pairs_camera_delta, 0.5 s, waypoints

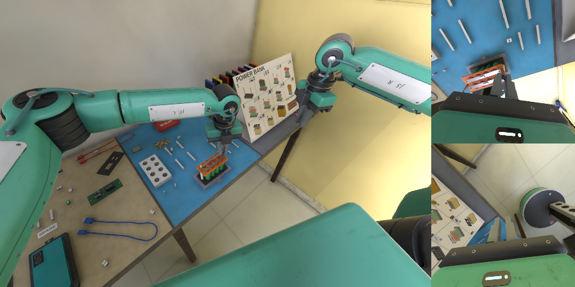R 283 -73 543, 0 69 73, 20 71 -67, 11. L 27 25 602, 1 69 72, 98 -15 13, 9. Base. Camera 559, 0 -68 -73

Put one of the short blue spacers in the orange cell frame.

R: position x=+0 y=+0 z=+0 | L: position x=+0 y=+8 z=+9 grip=-9 | base forward=+0 left=+0 turn_left=+0.0
